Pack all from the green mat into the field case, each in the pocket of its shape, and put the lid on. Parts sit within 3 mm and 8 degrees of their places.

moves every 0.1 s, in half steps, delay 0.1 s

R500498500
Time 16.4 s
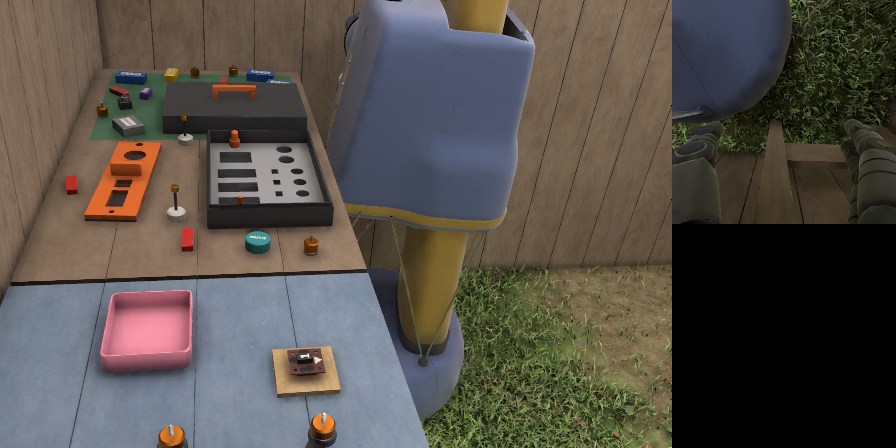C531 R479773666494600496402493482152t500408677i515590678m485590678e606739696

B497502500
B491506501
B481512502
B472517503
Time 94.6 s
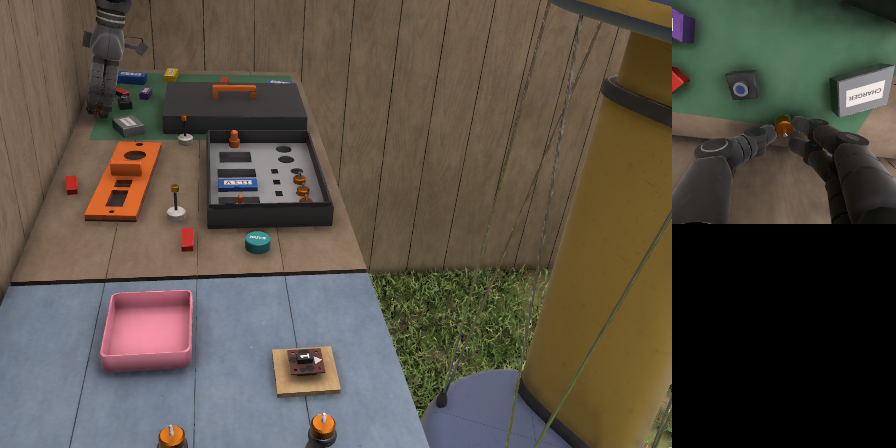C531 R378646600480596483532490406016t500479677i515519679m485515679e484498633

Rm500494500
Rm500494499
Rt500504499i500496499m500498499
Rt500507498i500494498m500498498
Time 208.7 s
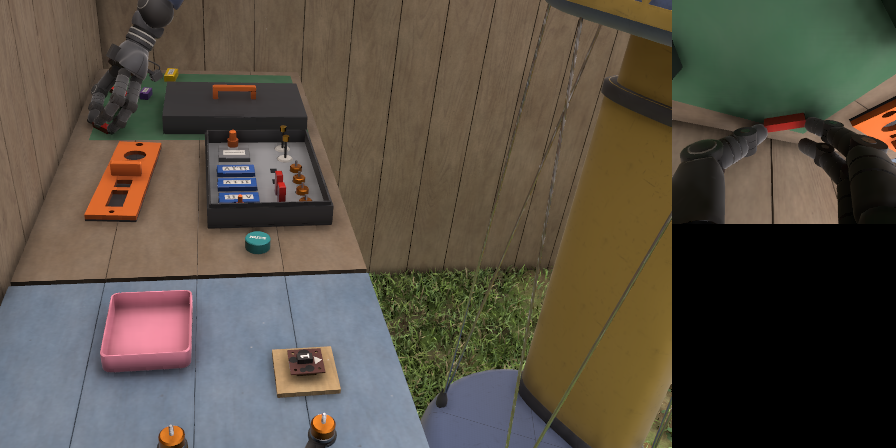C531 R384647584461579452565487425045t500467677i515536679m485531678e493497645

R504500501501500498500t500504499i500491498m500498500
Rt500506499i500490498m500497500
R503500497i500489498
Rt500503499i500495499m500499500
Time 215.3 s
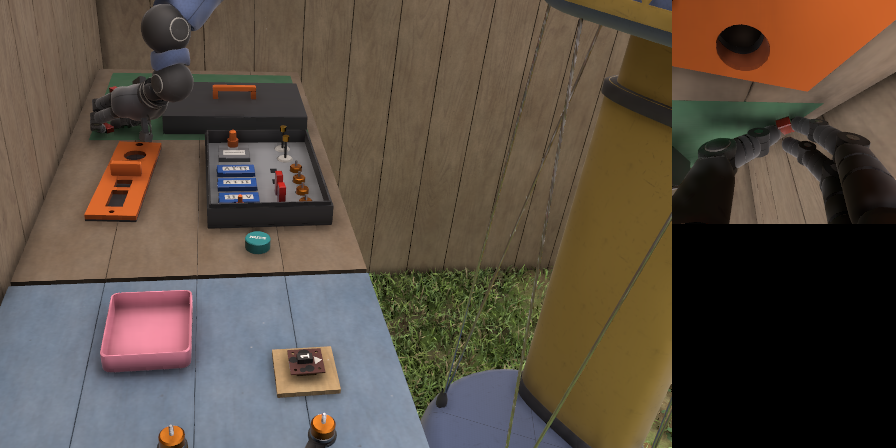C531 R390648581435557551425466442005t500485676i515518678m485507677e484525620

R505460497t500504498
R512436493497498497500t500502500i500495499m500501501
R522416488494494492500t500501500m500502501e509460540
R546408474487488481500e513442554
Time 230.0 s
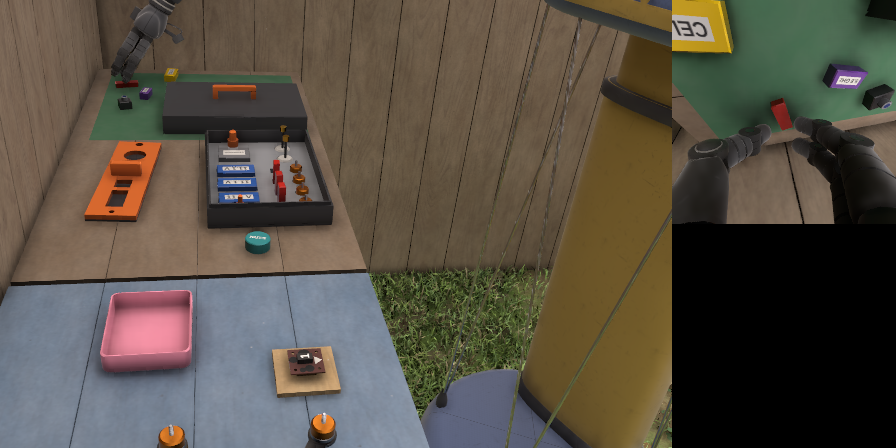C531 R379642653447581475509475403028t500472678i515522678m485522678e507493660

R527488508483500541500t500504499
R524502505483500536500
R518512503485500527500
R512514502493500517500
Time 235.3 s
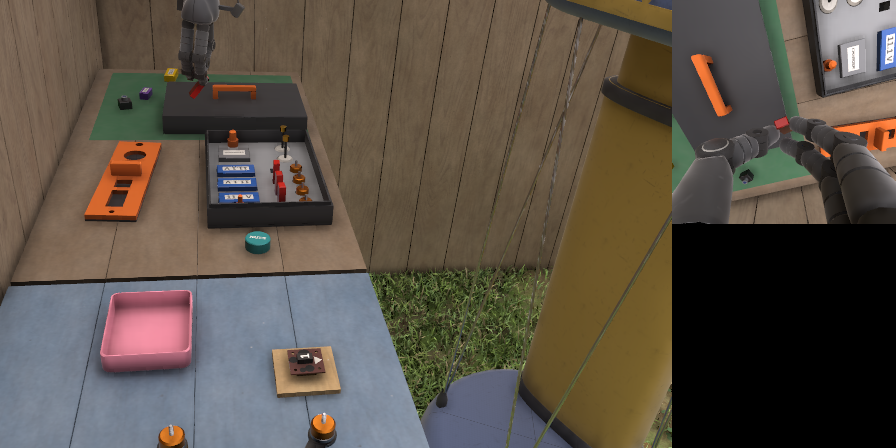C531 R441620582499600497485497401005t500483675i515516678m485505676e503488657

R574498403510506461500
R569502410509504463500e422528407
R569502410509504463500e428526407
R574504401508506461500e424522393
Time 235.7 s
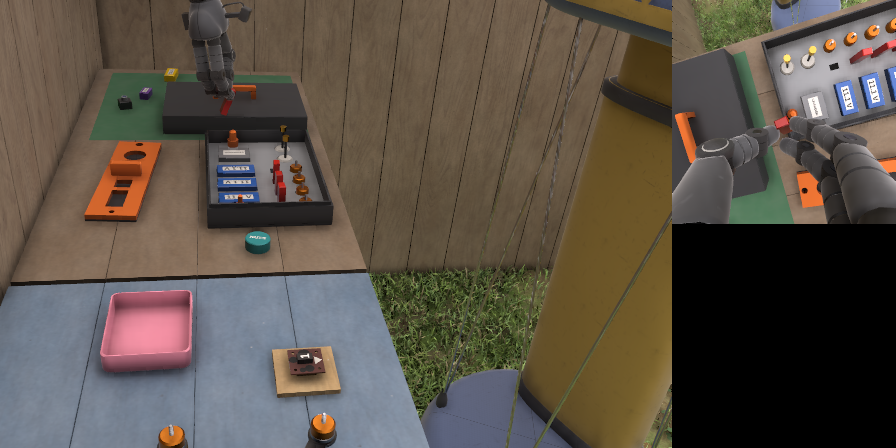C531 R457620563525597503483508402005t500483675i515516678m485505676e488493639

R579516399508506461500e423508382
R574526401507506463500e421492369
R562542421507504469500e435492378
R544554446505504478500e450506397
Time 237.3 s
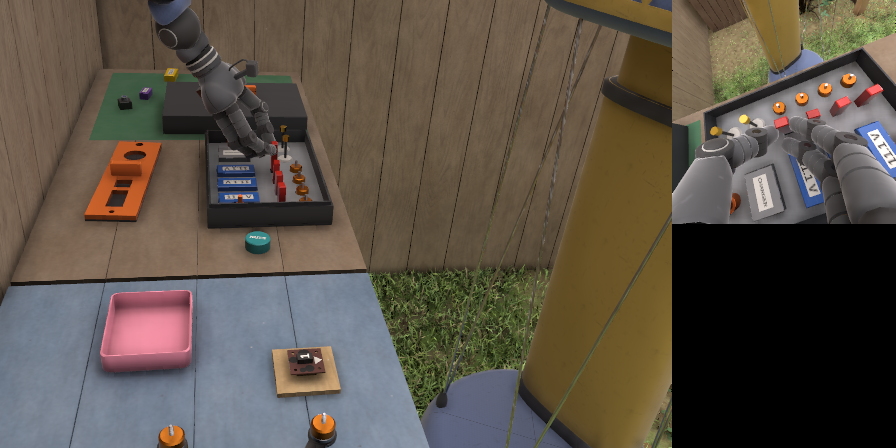C531 R477636538557582505477521405008t500482676i515515678m485508677e470497607

R502506499
R502502499
Rt500503499i500497500
Rm500499500
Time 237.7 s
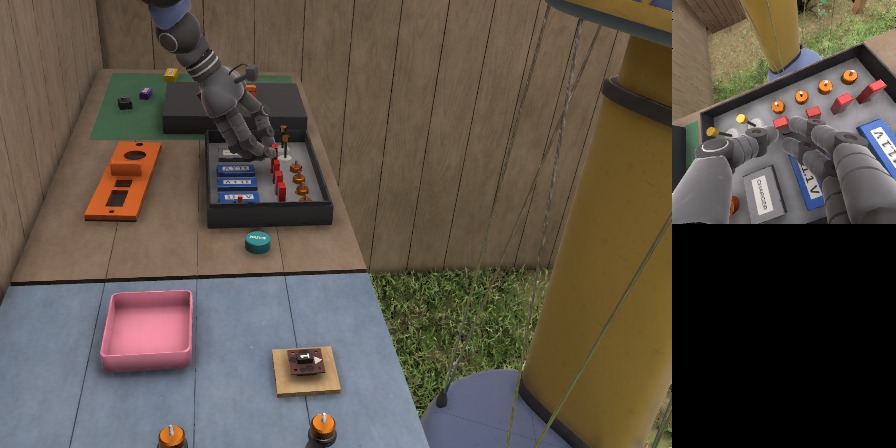C531 R477638537557582505477522405007t500481676i515515677m485508677e470497607

Rt500504499m500498500
Rt500505498i500495498m500498499
R502496499t500506498i500494498m500498499
R502492499m500498499
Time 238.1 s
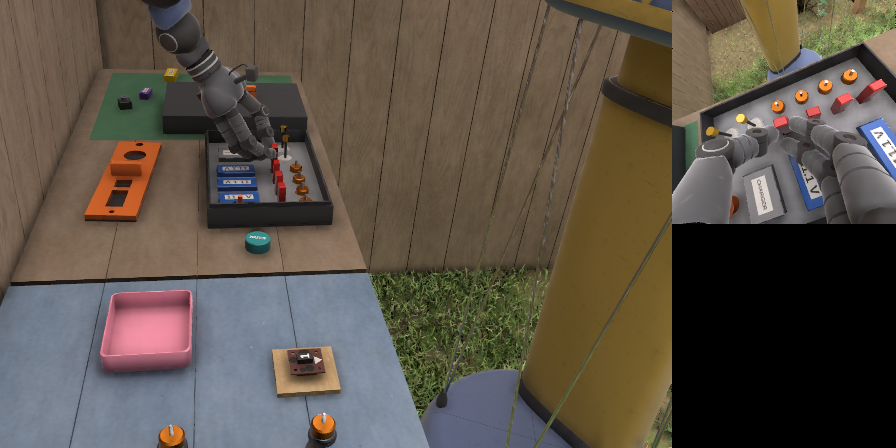C531 R477638537557582505477522405006t500482676i515515678m485506676e470497607

R502488501i500495498m500499500
R504488501t500502500i500496499m500501501
R504490499t500501500m500502501
hold
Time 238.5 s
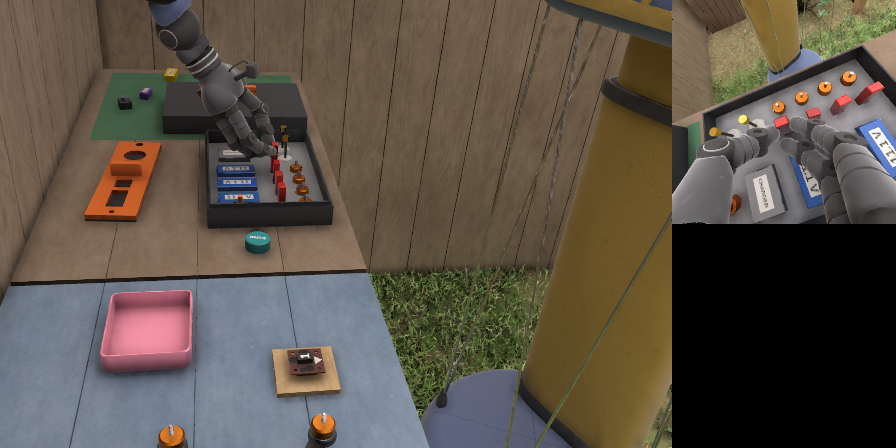C531 R477636537557582505477522405006t500482676i515516678m485506677e470497608

Rt500502499
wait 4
R502498501
hold
R504496501
hold
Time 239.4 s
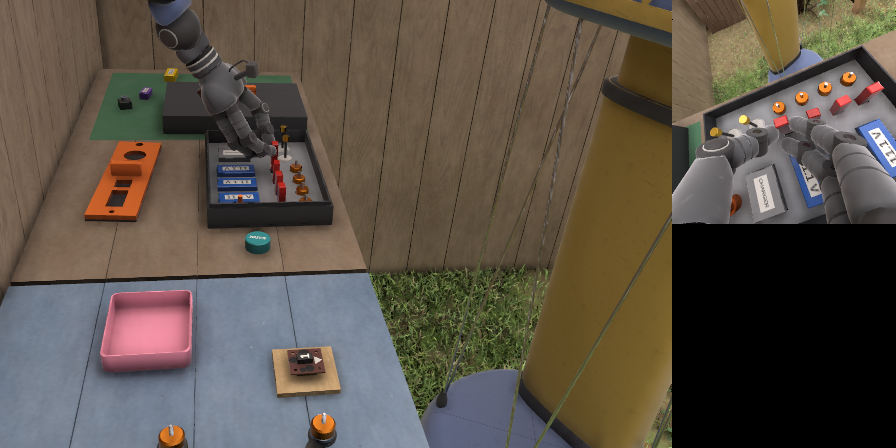C531 R477636538557582505477522405007t500482676i515516678m485507677e470497608

hold
R501502498501496498500
R499506496503494497500
R499508496503494497500
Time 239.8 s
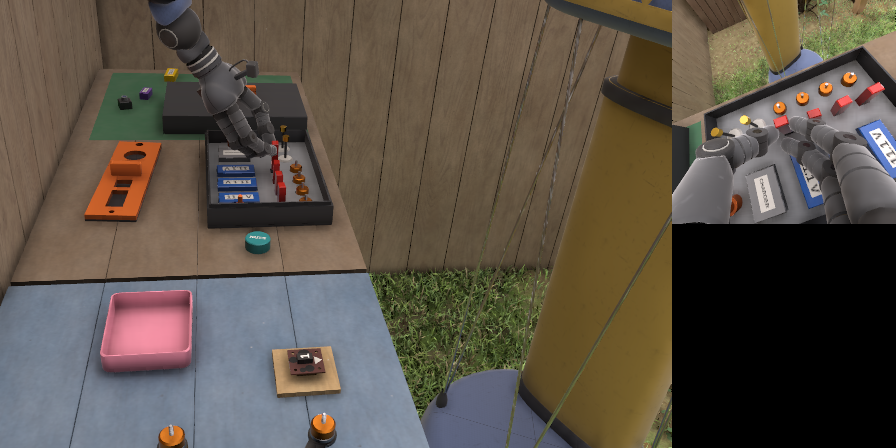C531 R477636538558581506479522405007t500482676i515515678m485507677e469497605

R501508498
R504504501
hold
hold
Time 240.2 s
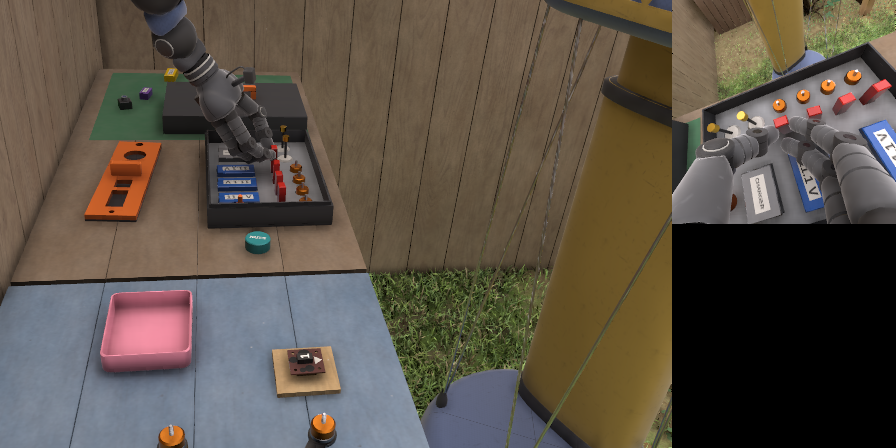C531 R477638538559581508481524405007t500482676i515515678m485507677e469498603

hold
hold
hold
R502502499
R502506499
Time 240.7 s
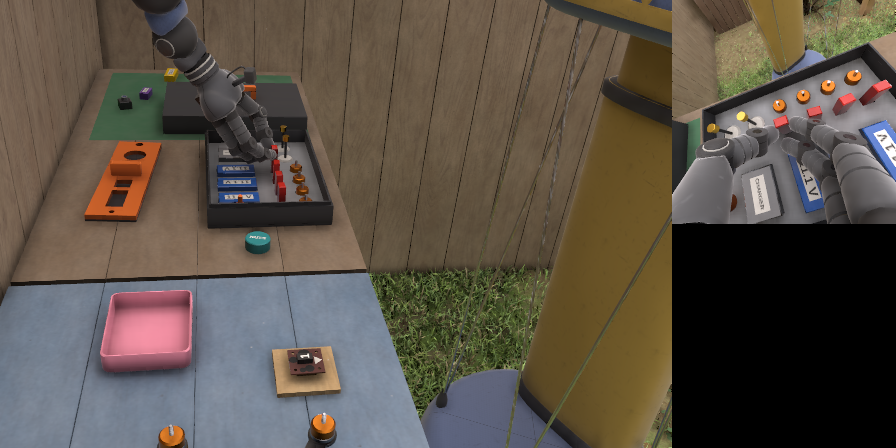C531 R477638537558581508481523405007t500482676i515515678m485507677e469498603

R502508499
R502508499
hold
hold
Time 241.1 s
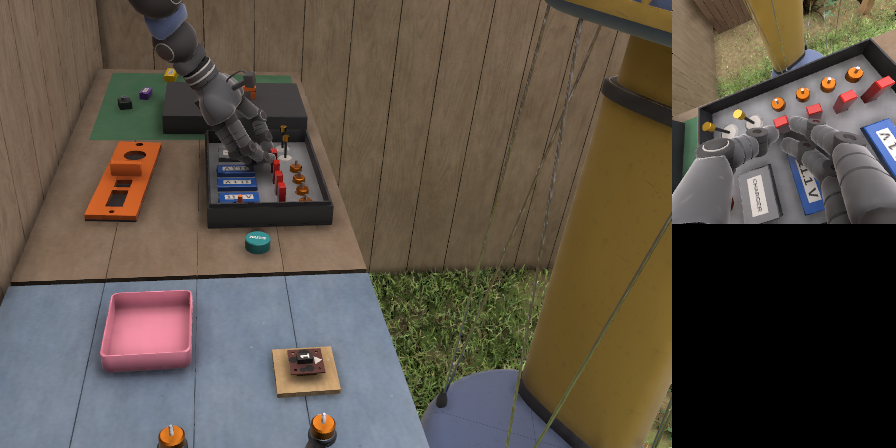C531 R476641537558581508481523405007t500482676i515515678m485507677e469500602

R504498501
hold
hold
hold
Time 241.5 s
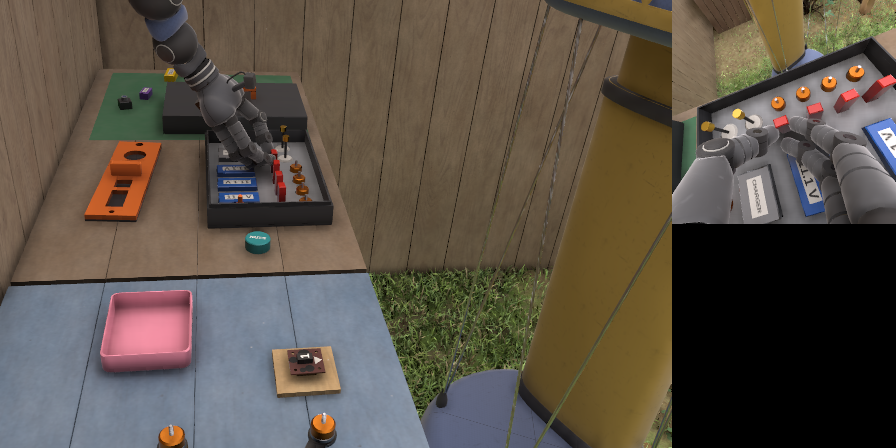C531 R477641538558581508481523405007t500482676i515515678m485507677e469500602

Rt500501500i500498499
Rt500501500i500499500
Rt500498500i500502500m500502500
Rt500497500i500503500m500503500
Rt500496500i500504500m500505500
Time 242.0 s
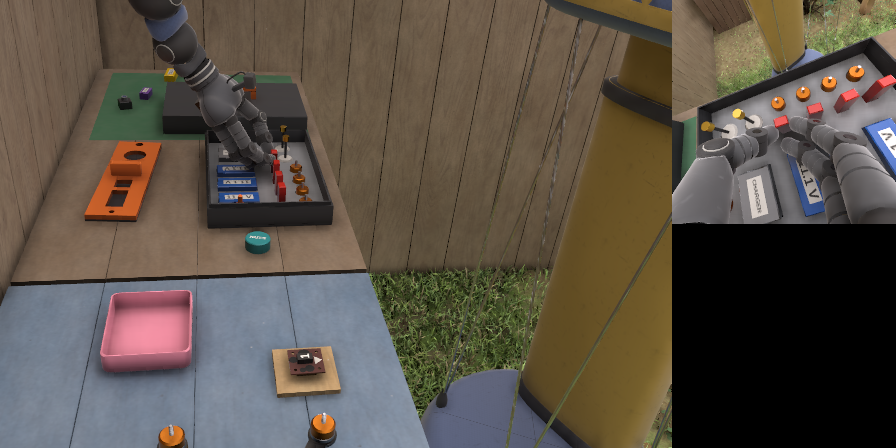C531 R477641538558581508481523405009t500481676i515517679m485508677e469500602

Rt500496500i500504500m500506500
R502496499t500499500m500510501
Rm500509501
R502488499
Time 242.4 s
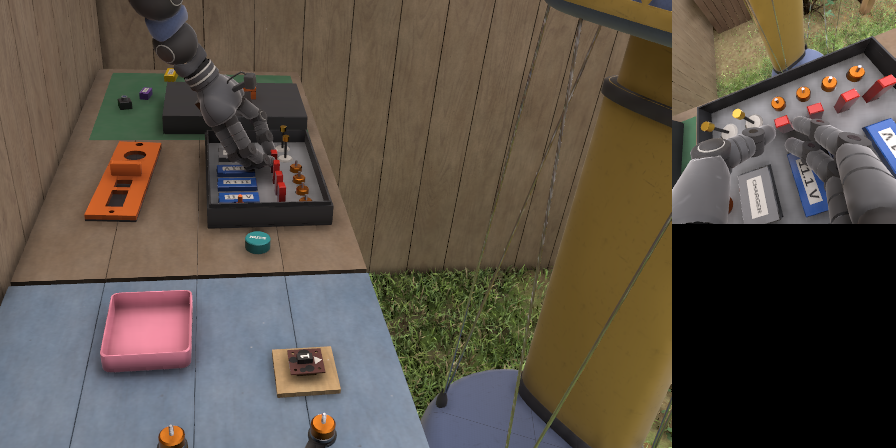C531 R477641538558581508481523405018t500477676i515521679m485516677e469500602

R502474499
R489462496499498504500e496476501
R464454493499494510500
R435460486499490518500
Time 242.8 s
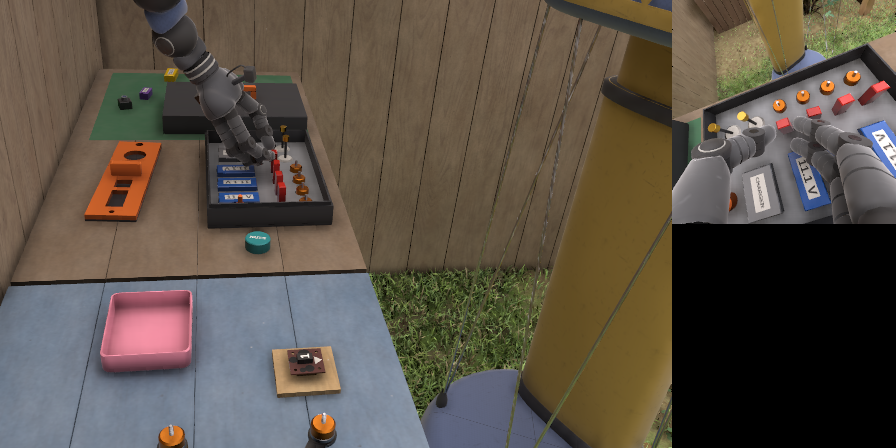C531 R474635537557582508481522404020t500478676i515521679m485520678e468495604

R410478481496486526500
R394492478493482531500
R388496478492480533500e493476481
R387496480491482535500e494480486
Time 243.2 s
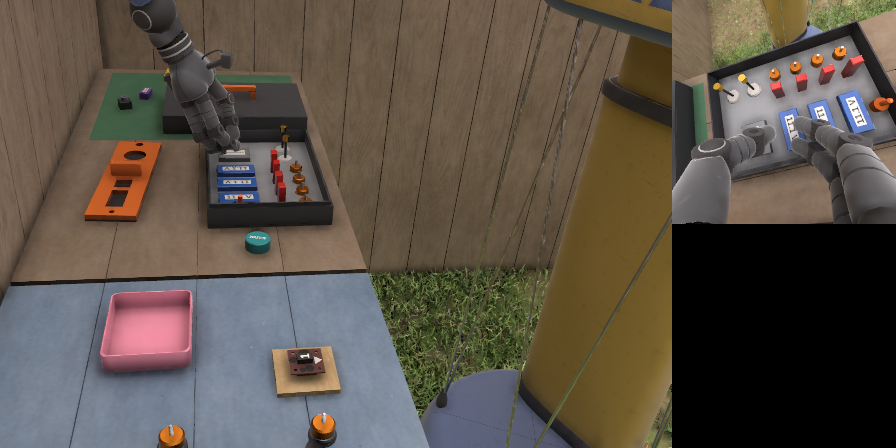C531 R454632533539591510488516402020t500478676i515521679m485520678e467490600

R386496477489482534500e497484491
R387498480488482534500e497490495
R389498480488482534500e500494500
R400502484489484530500e499502498
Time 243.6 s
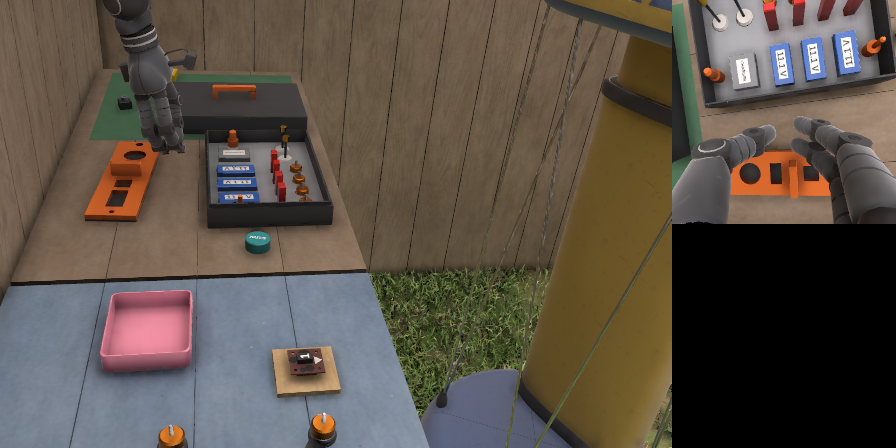C531 R429632529516599506499506400020t500478676i515521679m485520678e466486599

R421514486490486526500e502510501
R449524490492490519500e502516499
R476528497
R496522499
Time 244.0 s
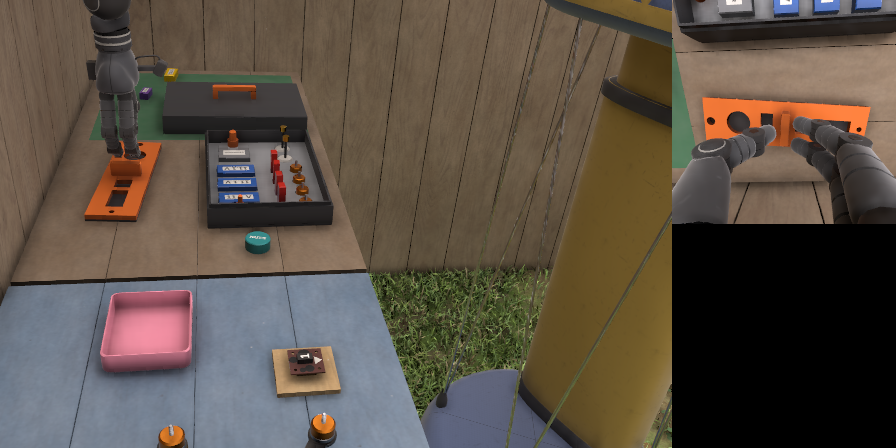C531 R413635526501600501507501400020t500478676i515521679m485520678e466488598

R502510499
hold
hold
R504504499498500501500t500497500i500502499m500503500
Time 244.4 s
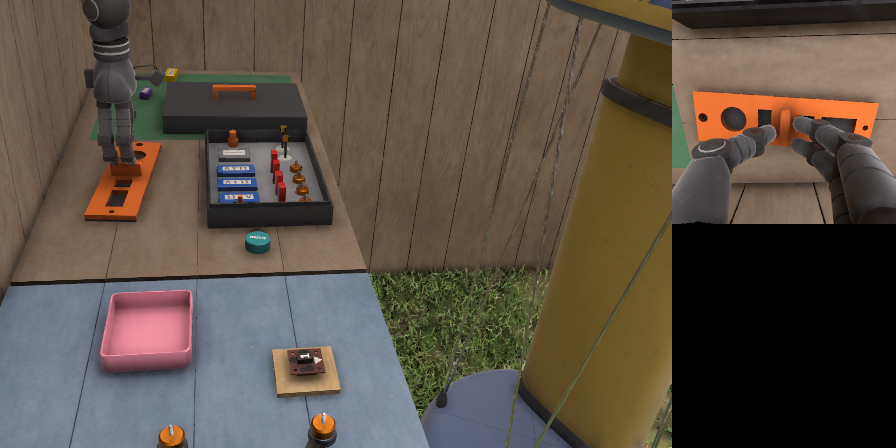C531 R413638526501600501507501400020t500478676i515521679m485520678e466489598

R504510499497500503500
R504516499i500502500
R502520499
R502520499
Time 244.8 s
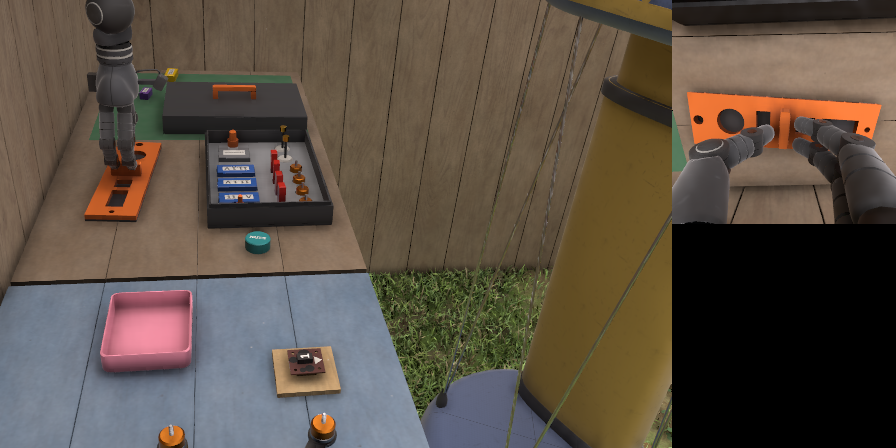C531 R413641526499600499507499400025t500475676i515523678m485523678e466491598

R504514499
R504506499
hold
hold
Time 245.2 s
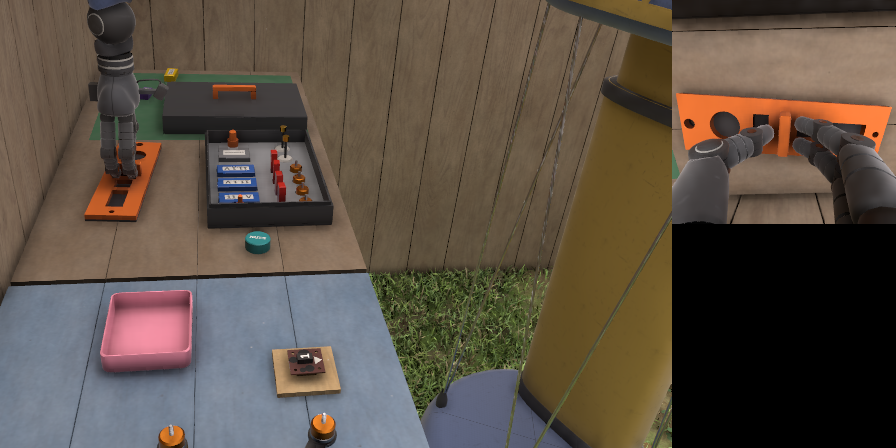C531 R413645526499600499507499400026t500475676i515523678m485523678e466493597

hold
hold
Rt500503500i500495500m500496500
Rt500504500
Rt500504500i500494500m500496500
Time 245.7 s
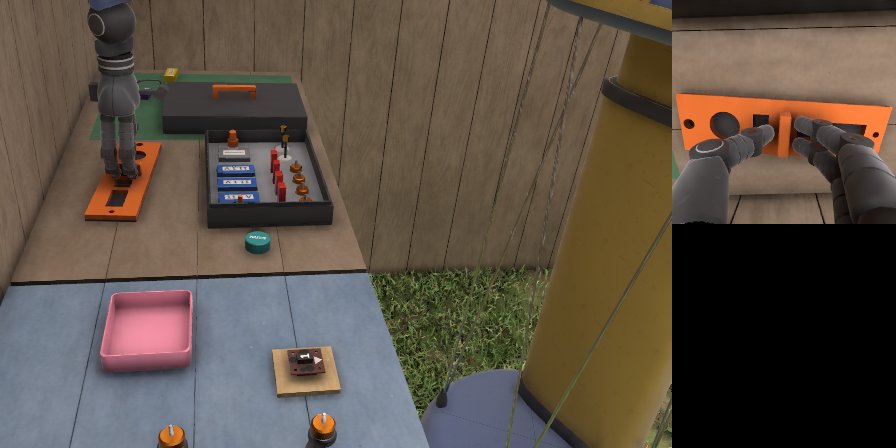C531 R413644526499600499507499400021t500477676i515520678m485521678e466493597

Rt500504500i500494500m500495500
Rt500504500i500495500
Rt500504500i500494499m500495500
Rt500499500i500500499m500495500
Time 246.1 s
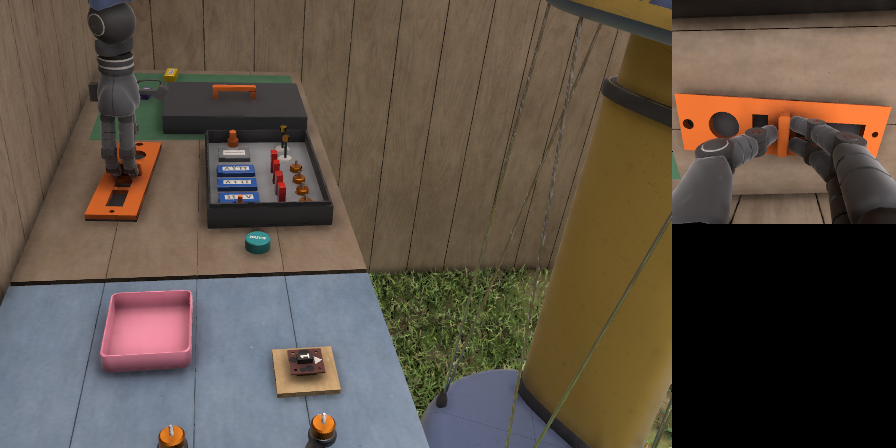C531 R413644526499600499507499400012t500481677i515515679m485516678e466493597

Rt500499500m500495500
Rt500506498i500495498m500497498
Rt500513495i500490497m500494497
R502494501t500517493i500487496m500491495
R502480499m500490496
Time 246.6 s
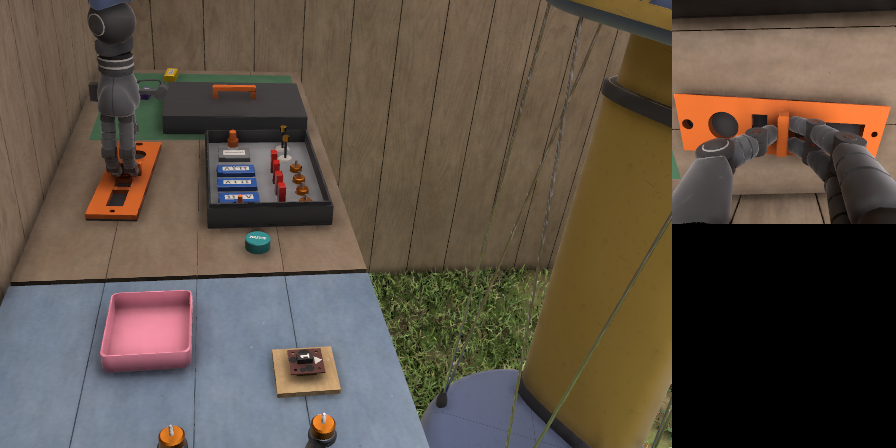C531 R413644526499600499507499400009t500482676i515514678m485514678e466493597

R506460500t500515494
R519438500e501470517
R537424503500498500500e505464531
R568426504500496500500e513468546
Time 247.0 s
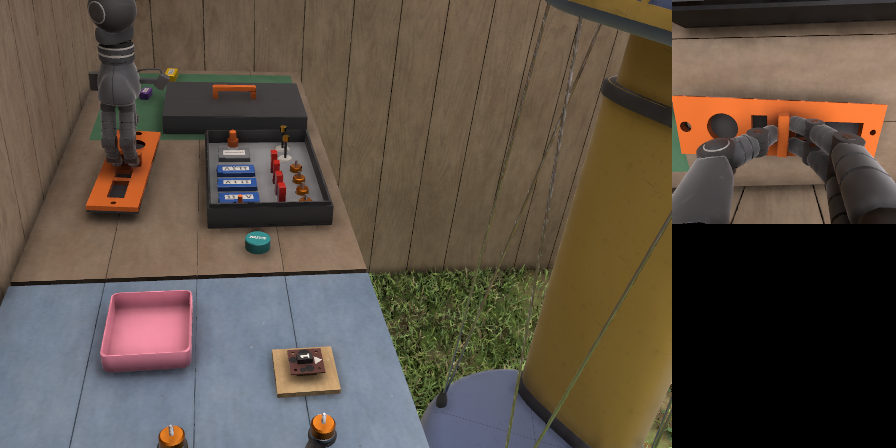C531 R415636526499600499507499400009t500483676i515514678m485514678e467487603

R599440505501494498500e521474555
R619464507501494498500e520484550
R625484507501494498500e519496541
R625496507501492498500e519508539
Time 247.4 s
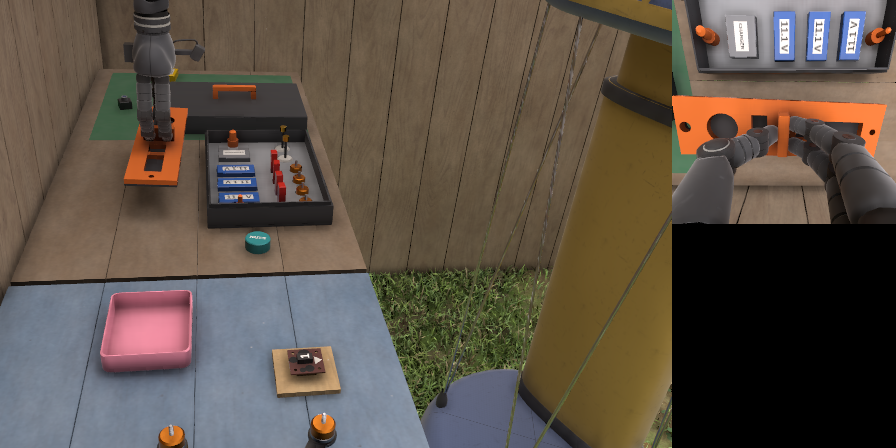C531 R436626528499600499511499401009t500483676i515514678m485514678e472482615

R620494505501492498500e516506530
R606504508501494496500e512510522
R584502505501496498500e509508517
R553510504
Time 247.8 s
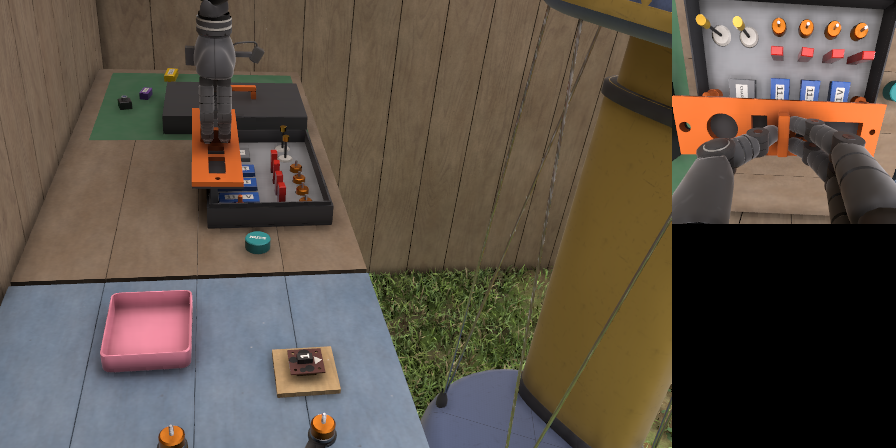C531 R459626529499600500516500401009t500483676i515514678m485514678e475483620

R527516502501498498500
R509512499
hold
hold
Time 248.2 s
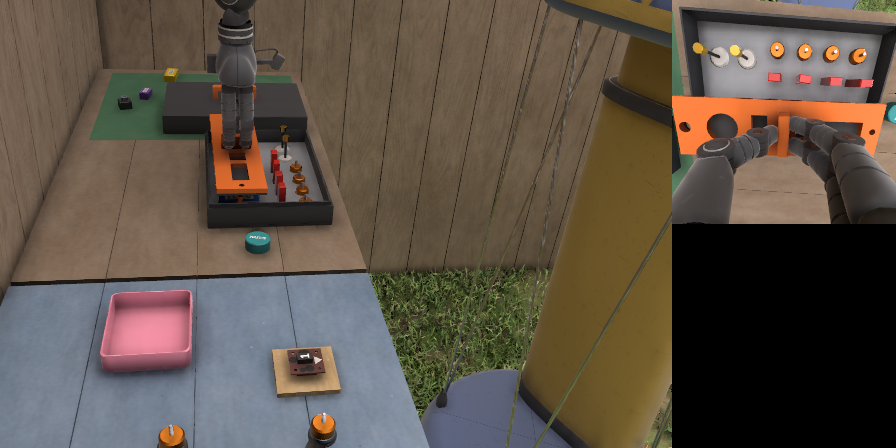C531 R464629530500600500517500402009t500483676i515514678m485514678e474485620

hold
R502500501499502498500i500487495
R502506501497504495500
R502508501499504498500
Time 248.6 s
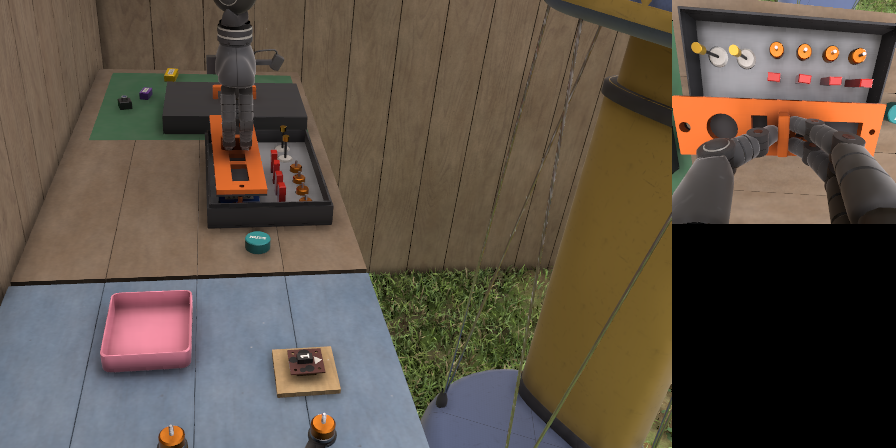C531 R464630530501600499517499401009t500483676i515514678m485514678e475485620

R502508501
R502510499
R502510499
R504510501
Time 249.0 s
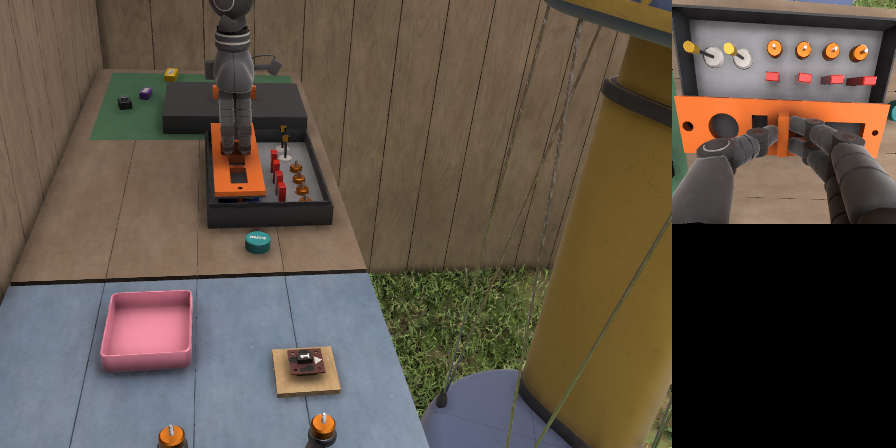C531 R464632529502600499515498401009t500483676i515514678m485514678e474487620

R504512501
R502512501
R502512501
hold
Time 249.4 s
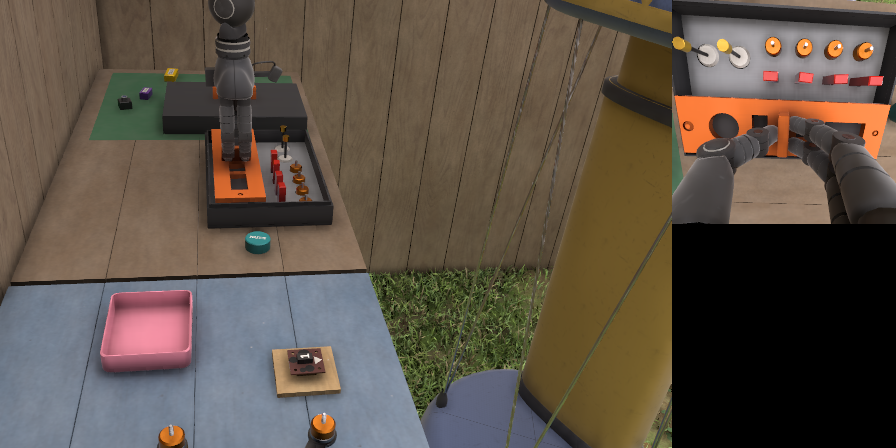C531 R464636529502600499515498401009t500483676i515514678m485514678e474488619

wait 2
R502498501t500507497i500493497m500495498
Rt500499500i500499500m500499500
Rt500498500i500501500m500501500
Rt500497500i500503500m500503500
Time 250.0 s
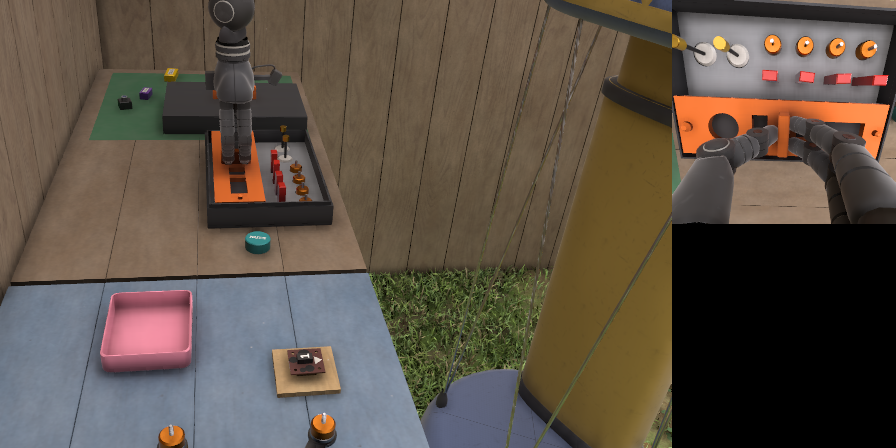C531 R464636529502600499515498401011t500482676i515515678m485515678e474489619

hold
Rt500499500
Rt500501500
R504496499
hold
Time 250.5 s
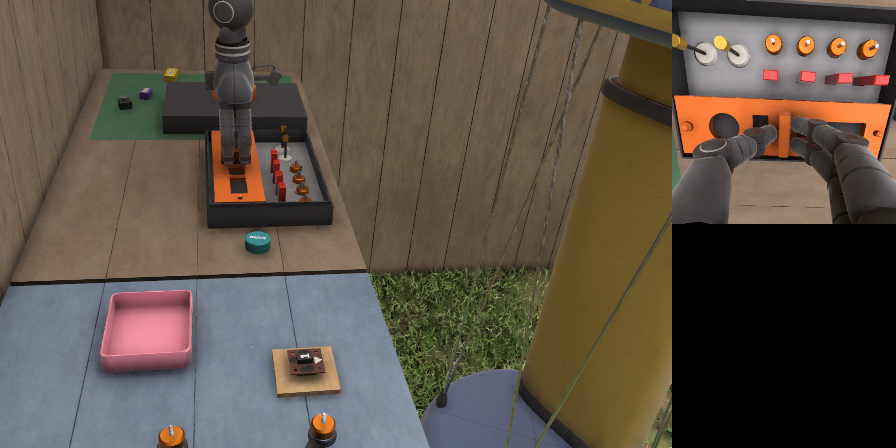C531 R464637530502600499515499401015t500480676i515517678m485518678e474489619

Ri500502500m500501500
Rt500499500
R502488499t500491500i500509500m500509500
R502472501t500488500i500512500m500512500e503486509
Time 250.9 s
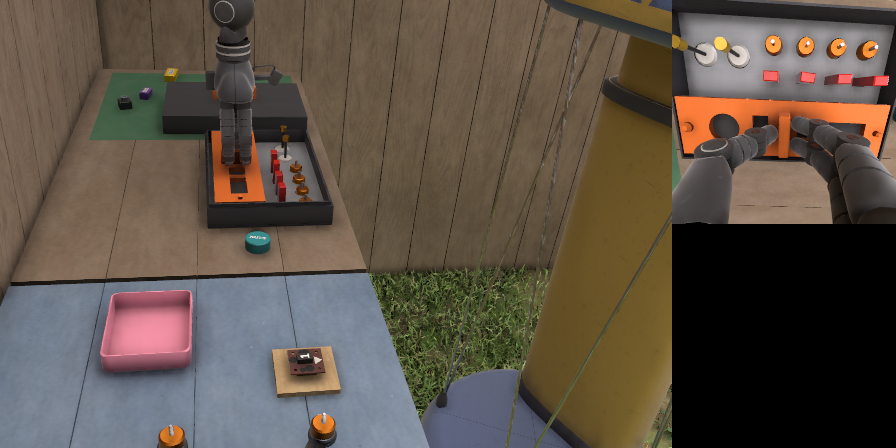C531 R464636530502600499515499401019t500478676i515520678m485520678e474488619

R499452504e506476514
R493430508e511468524
R477428526500496500500e521466542
R451446556500494500500
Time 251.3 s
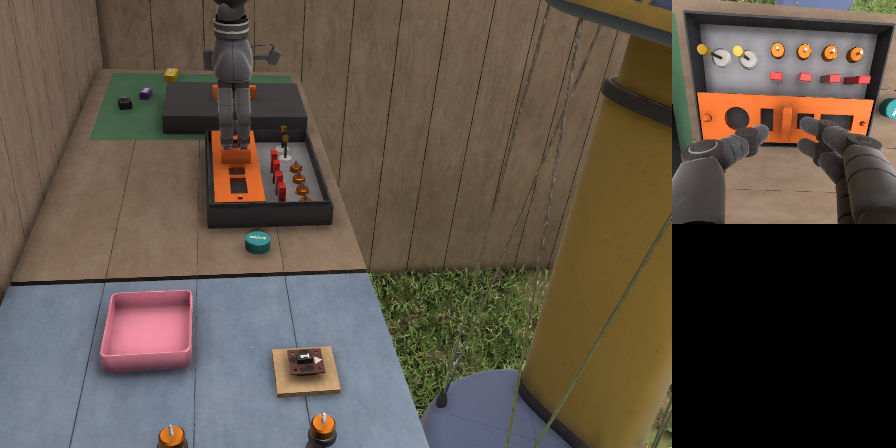C531 R462623532501600498516498401039t500469676i515530678m485530678e477482625

R432472579502492501500
R420488590502492501500
R419496592502492501500e526490539
R420498590502492501500
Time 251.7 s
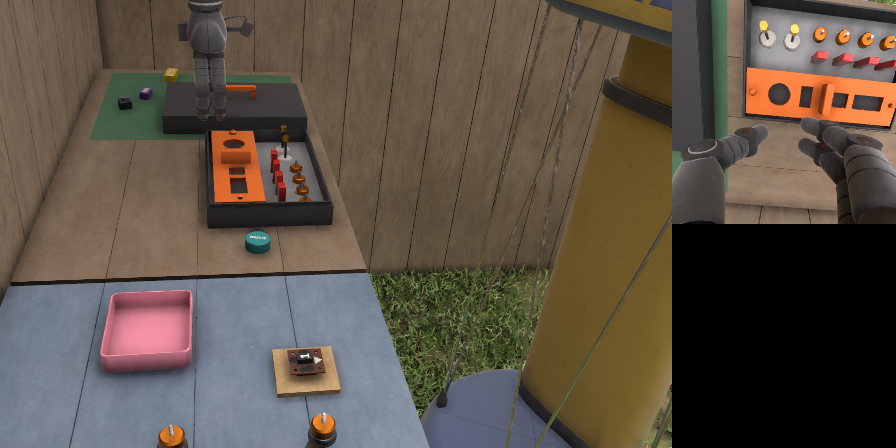C531 R446620551502600499522498402039t500469676i515530678m485530678e484479636

R420496589501490502500
R422496591501490502500
R424496592501492502500e512498516
R420496590501492502500e505496506
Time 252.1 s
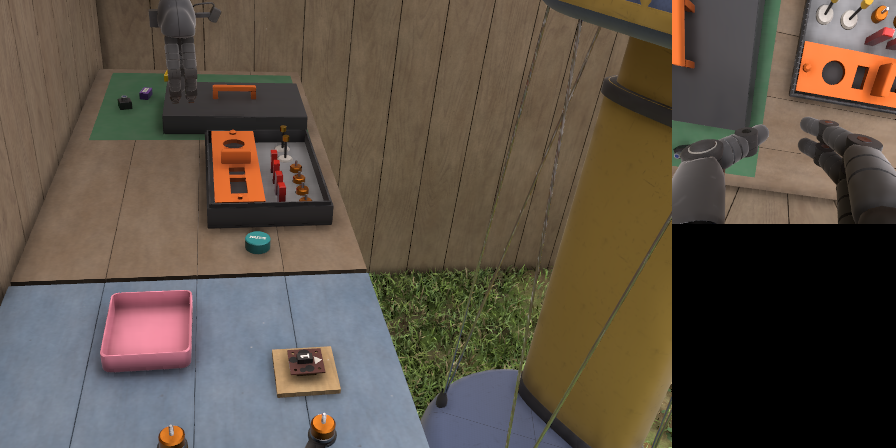C531 R428620570502600499529499404039t500469676i515530678m485530678e488479642

R420496590501492502500e501502502
R422498591501492502500e497502497
R419496592501492502500
R420496590501490502500
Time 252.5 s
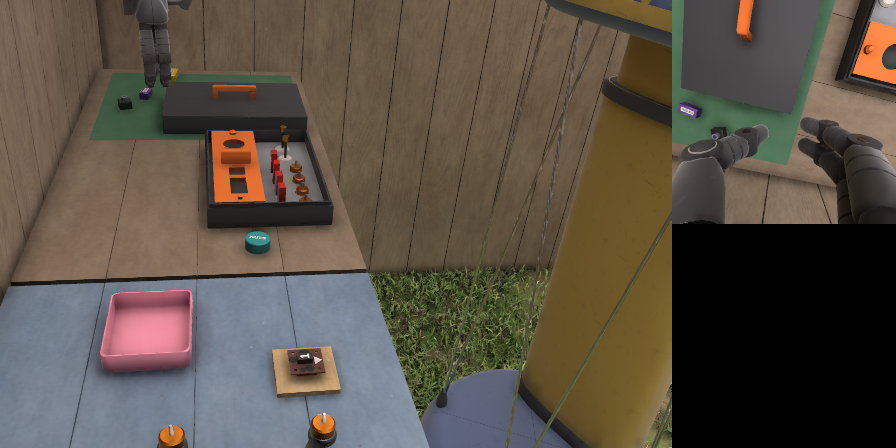C531 R410620590502600499535499406039t500469676i515530678m485530678e489478642

R422498591501490502500
R422496591501492502500e475510467
R429512583503494503500e468516455
R442546566503494503500e461534442
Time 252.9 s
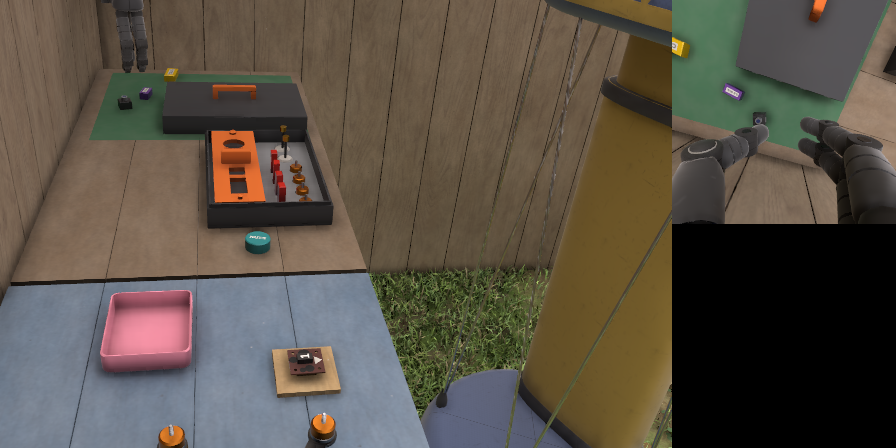C531 R393621610501600499540499409039t500469676i515530678m485530678e485480637

R464572543e462550440
R483578522501498502500e470552447
R498568508e481552461
R506548500e491550476
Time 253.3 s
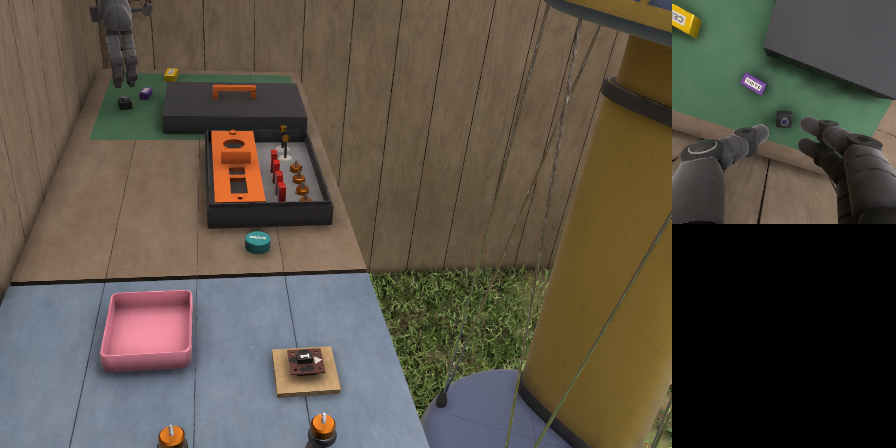C531 R387637616501600500542499409039t500469676i515530678m485530678e479489628

R509526499e496540486
hold
R505500497
hold
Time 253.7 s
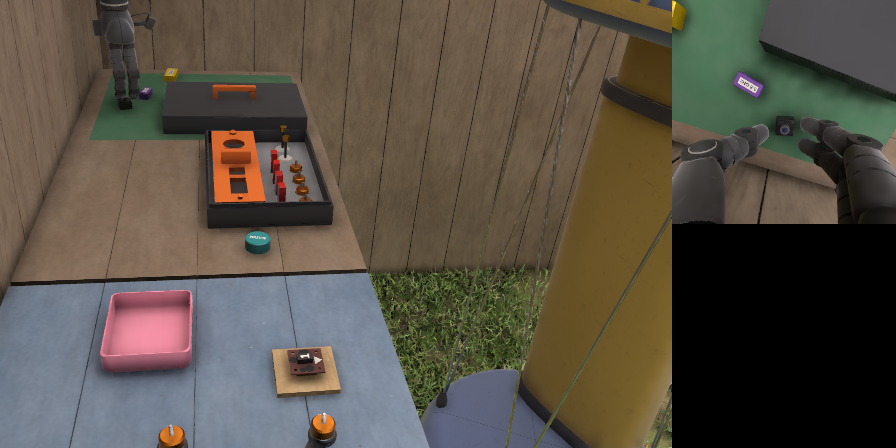C531 R388641616500600500542500409039t500469676i515530678m485530678e480492628

hold
hold
hold
R502494499
hold
